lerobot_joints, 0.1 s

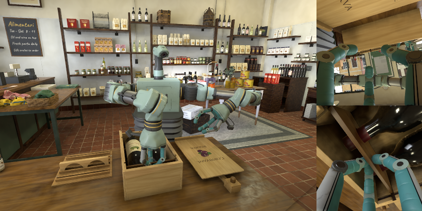R joints 101 1 -100 47 -112 113 55, 615 -22 910, -3 -3 -100, -69 72 0, 2, tips 0 -7 145, 13 6 146, -5 2 145. L joints 77 76 -67 122 -71 65 46, 405 202 973, 14 -81 -57, 91 32 -24, 50, tips 0 33 146, 29 -16 147, -28 -16 147. Torso joints 250. Base. Camera 1143 0 1282, -96 0 -27, 0 100 0
{"right_j1.pos": 101.0, "right_j2.pos": 1.2, "right_j3.pos": -100.1, "right_j4.pos": 47.4, "right_j5.pos": -112.2, "right_j6.pos": 112.6, "right_j7.pos": 54.8, "right_grip.pos": 2, "right_thumb_x.pos": 0.0, "right_thumb_y.pos": -7.5, "right_thumb_z.pos": 144.8, "right_index_x.pos": 12.8, "right_index_y.pos": 6.3, "right_index_z.pos": 145.9, "right_middle_x.pos": -5.1, "right_middle_y.pos": 2.3, "right_middle_z.pos": 145.2, "left_j1.pos": 76.7, "left_j2.pos": 76.0, "left_j3.pos": -67.1, "left_j4.pos": 121.8, "left_j5.pos": -70.8, "left_j6.pos": 65.5, "left_j7.pos": 46.2, "left_grip.pos": 35, "left_thumb_x.pos": 0.0, "left_thumb_y.pos": 33.3, "left_thumb_z.pos": 146.3, "left_index_x.pos": 28.6, "left_index_y.pos": -16.4, "left_index_z.pos": 146.5, "left_middle_x.pos": -28.5, "left_middle_y.pos": -16.5, "left_middle_z.pos": 146.8, "t1.pos": 250.5, "forward.pos": 0.0, "left.pos": 0.0, "turn_left.pos": 0.0}

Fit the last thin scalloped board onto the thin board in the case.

{"right_j1.pos": 100.9, "right_j2.pos": 2.2, "right_j3.pos": -99.4, "right_j4.pos": 49.8, "right_j5.pos": -112.6, "right_j6.pos": 111.3, "right_j7.pos": 56.9, "right_grip.pos": 0, "right_thumb_x.pos": 0.0, "right_thumb_y.pos": 1.5, "right_thumb_z.pos": 139.8, "right_index_x.pos": -4.2, "right_index_y.pos": -2.7, "right_index_z.pos": 135.9, "right_middle_x.pos": 8.8, "right_middle_y.pos": -4.7, "right_middle_z.pos": 135.2, "left_j1.pos": 76.7, "left_j2.pos": 75.9, "left_j3.pos": -67.2, "left_j4.pos": 121.8, "left_j5.pos": -70.8, "left_j6.pos": 65.5, "left_j7.pos": 46.2, "left_grip.pos": 35, "left_thumb_x.pos": 0.0, "left_thumb_y.pos": 33.4, "left_thumb_z.pos": 146.3, "left_index_x.pos": 28.8, "left_index_y.pos": -16.4, "left_index_z.pos": 146.5, "left_middle_x.pos": -29.0, "left_middle_y.pos": -17.0, "left_middle_z.pos": 146.7, "t1.pos": 250.5, "forward.pos": 0.0, "left.pos": -0.2, "turn_left.pos": 0.0}
